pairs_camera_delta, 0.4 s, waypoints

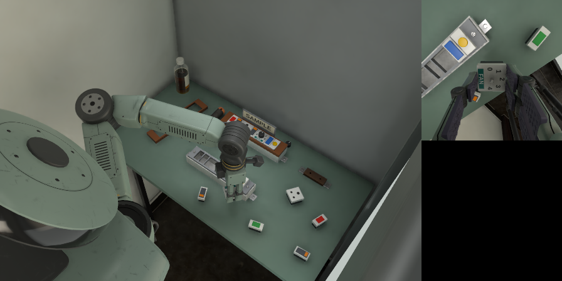R 62 145 1173, 1 60 80, 22 78 -59, 41. Base. Camera 1130, -1 -60 -80

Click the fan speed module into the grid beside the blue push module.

position x=-2 y=-21 z=+11 rotation rx=-0.1 ry=-19.8 rz=-26.0 grip=-11 | base forward=+0 left=+0 turn_left=+0.0
